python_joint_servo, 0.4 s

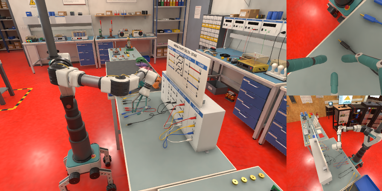R joints 87 37 -96 95 106 -104 44, 479 -211 926, -48 -14 -87, 83 23 -50, 34, tips 0 -23 199, 20 11 199, -21 12 200. Torso joints 394. Base. Camera 261 -1208 1619, 24 85 -48, 96 -28 -1
arm.servo_j([1.518, 0.647, -1.674, 1.656, 1.849, -1.823, 0.771])
arm.gripper.move(0.034)
arm.move_thumb(0.000, -0.023, 0.199)
arm.move_index(0.020, 0.011, 0.199)
arm.move_middle(-0.021, 0.012, 0.200)
torso.move(0.394)
base.move(0.000, 0.000, 0.000)

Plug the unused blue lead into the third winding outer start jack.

arm.servo_j([1.515, 0.665, -1.674, 1.658, 1.845, -1.820, 0.753])
arm.move_thumb(0.000, -0.024, 0.200)
base.move(0.008, 0.102, -0.001)
